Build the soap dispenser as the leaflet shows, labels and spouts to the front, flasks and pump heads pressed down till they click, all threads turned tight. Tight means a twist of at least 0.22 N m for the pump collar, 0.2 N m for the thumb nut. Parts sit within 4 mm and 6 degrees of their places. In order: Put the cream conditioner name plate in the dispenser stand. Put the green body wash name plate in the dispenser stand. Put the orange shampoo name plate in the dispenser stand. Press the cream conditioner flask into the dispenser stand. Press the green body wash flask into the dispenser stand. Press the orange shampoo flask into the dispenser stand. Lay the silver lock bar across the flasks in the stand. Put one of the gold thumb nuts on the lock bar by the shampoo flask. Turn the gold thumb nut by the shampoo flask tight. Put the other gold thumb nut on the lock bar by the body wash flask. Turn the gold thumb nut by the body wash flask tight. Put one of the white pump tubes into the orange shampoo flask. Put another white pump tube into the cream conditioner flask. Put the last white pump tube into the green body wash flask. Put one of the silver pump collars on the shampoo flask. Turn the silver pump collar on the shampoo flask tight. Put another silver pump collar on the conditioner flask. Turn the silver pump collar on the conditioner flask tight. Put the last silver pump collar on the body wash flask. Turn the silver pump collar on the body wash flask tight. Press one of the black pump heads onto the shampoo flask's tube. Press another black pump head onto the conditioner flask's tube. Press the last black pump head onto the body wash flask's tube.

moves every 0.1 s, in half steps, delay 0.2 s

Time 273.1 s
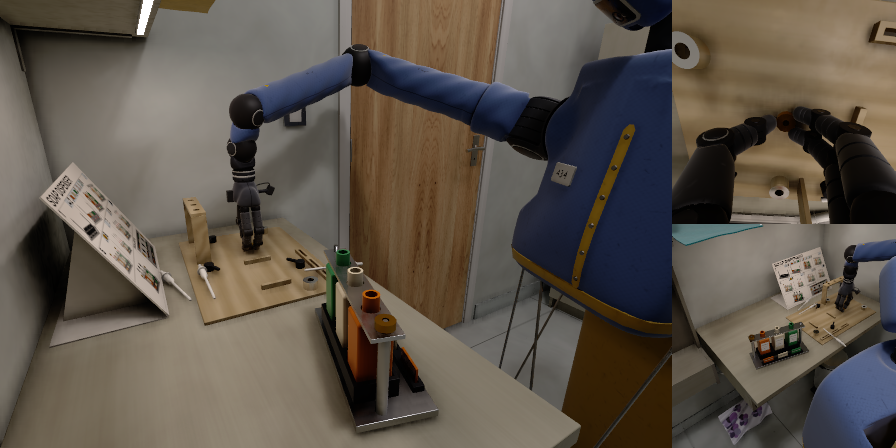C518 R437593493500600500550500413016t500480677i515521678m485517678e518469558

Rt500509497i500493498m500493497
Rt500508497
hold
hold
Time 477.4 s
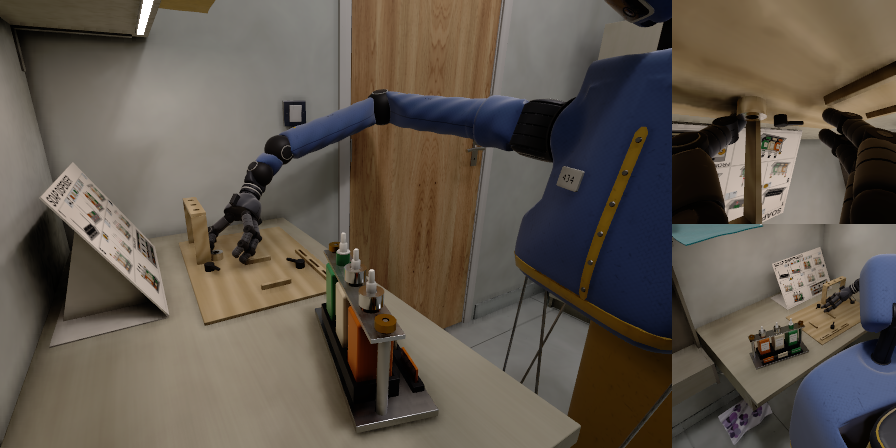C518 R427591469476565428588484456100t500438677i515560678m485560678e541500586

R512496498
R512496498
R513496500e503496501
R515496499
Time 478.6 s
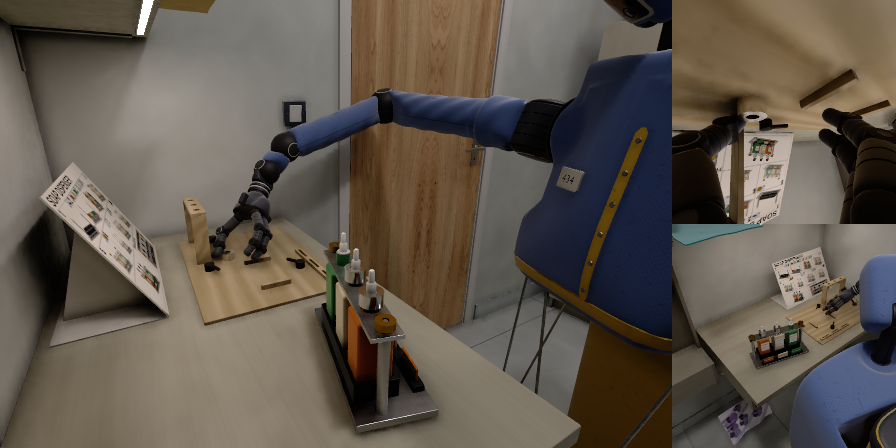C518 R434591469478566428588481456100t500438677i515560678m485560678e544500589

R513498500
R515498499
R515496499
R512496498
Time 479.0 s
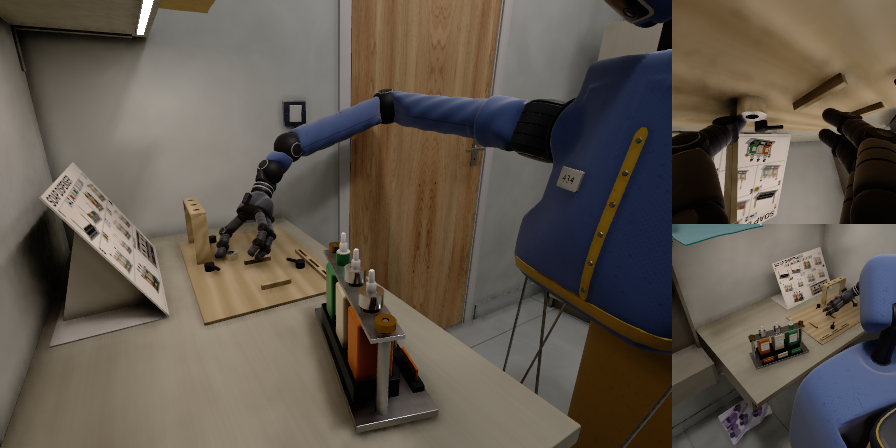C518 R437591469478566428588481456100t500438677i515560678m485560678e546500590

R512496498
R512496498
R512496498
hold
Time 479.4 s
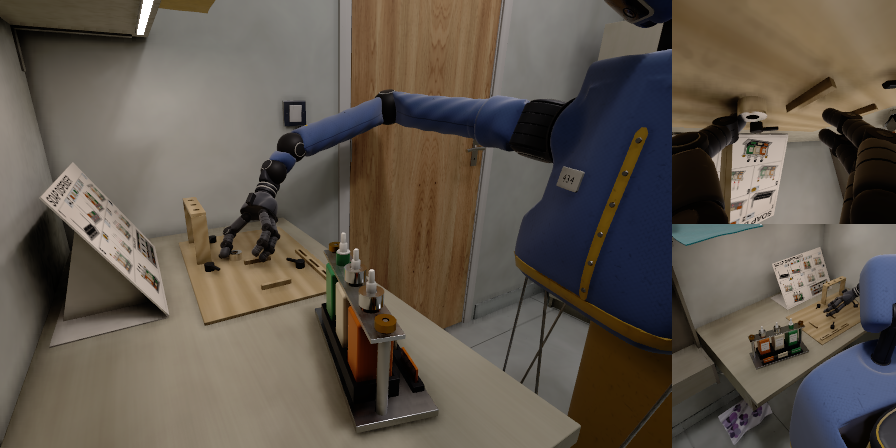C518 R439591469478566428588481456100t500438677i515560678m485560678e548500591

hold
hold
R500496500t500501500i500499500m500499500
R499492498
R499484498
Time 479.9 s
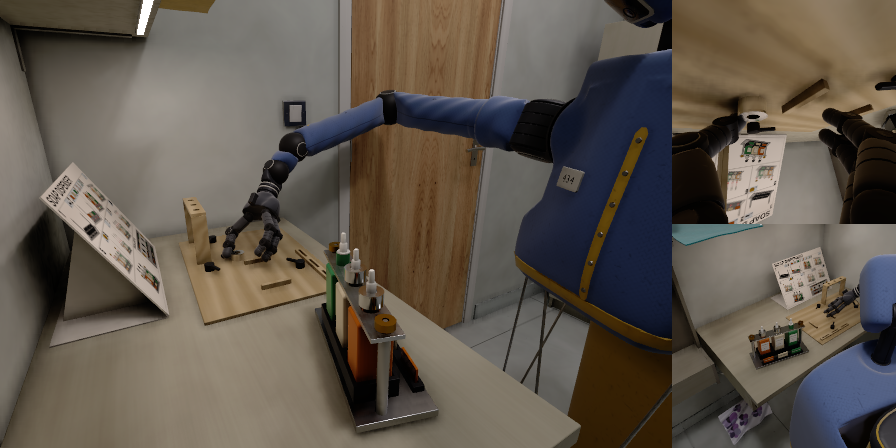C518 R440591469478566428588481456100t500438677i515560678m485560678e548501591

R499480498
R501482497
R501486497
R502488499
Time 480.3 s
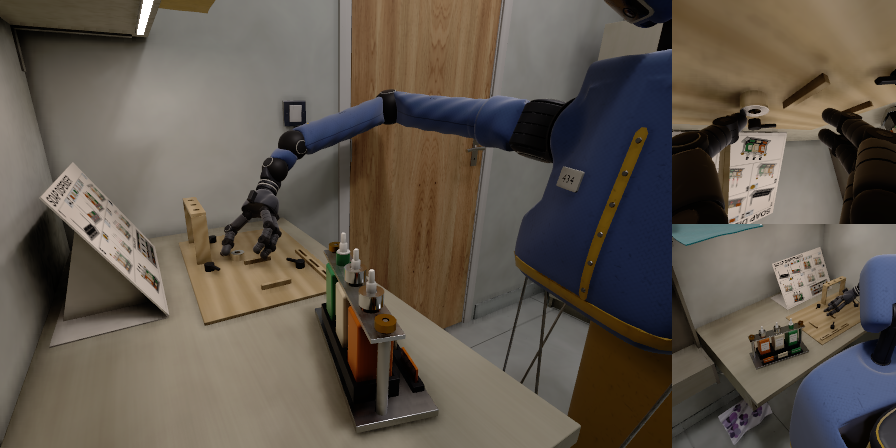C518 R439588469478566428588481456098t500439677i515560678m485560678e548500591

R502486499
hold
hold
R504498498
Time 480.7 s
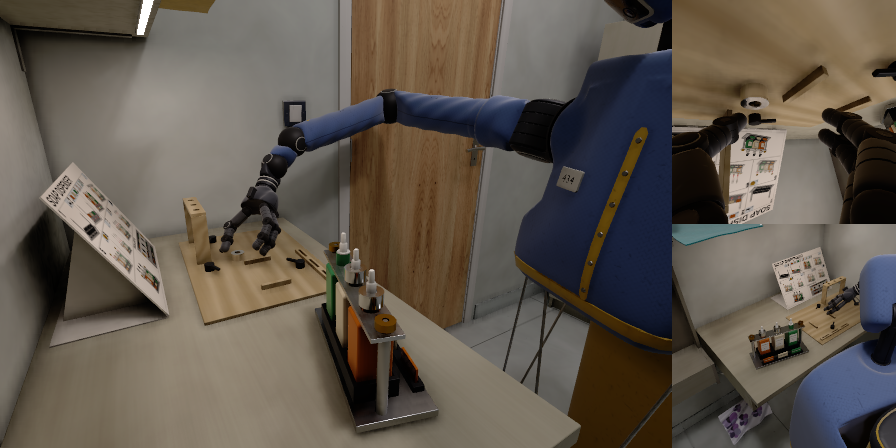C518 R439586469478566428588481456098t500439677i515560678m485560678e548499591

hold
R504496498t500504500i500495500m500495500
R502490499502500499500t500511500i500488500m500488500
R500482500507502496500t500511500i500488500m500488500e490482490
R496482502518504491500t500508500i500488500m500488500e472464474
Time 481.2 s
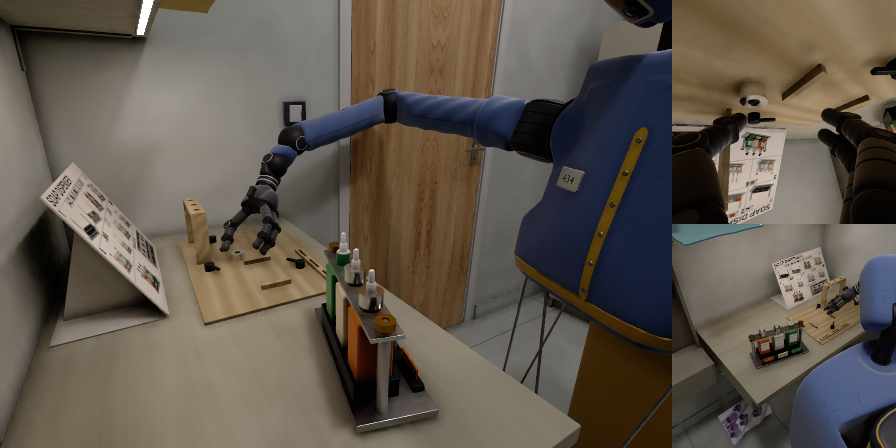C518 R439585469478567429588481456090t500443677i515555678m485555678e548499591

R493486504531506486500t500509500i500488500m500488500e454450457
R489492506540508481500t500511500i500488500m500488500e439434437
R485492506545510478500t500512500i500488500m500488500e427424419
R486490508548512479500t500512500i500495500m500495500e422426405
